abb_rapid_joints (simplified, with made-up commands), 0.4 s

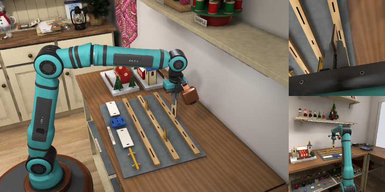R joints 34 11 86 0 83 76, 653 -399 143, 0 0 -100, 94 -34 0, 3. Base. Camera -140 -1181 893, 51 66 -54, 78 -62 -2
MoveAbsJ [33.9,11.3,85.9,-0.1,82.7,76.2], v10, fine, tool0;
g_MoveTo 3.3;
Set_base [0.0,0.0,0.0];

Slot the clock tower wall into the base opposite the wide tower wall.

MoveAbsJ [26.6,7.0,87.4,0.1,85.5,82.7], v300, fine, tool0;
g_MoveTo 0.3;
Set_base [-0.2,-0.1,0.0];
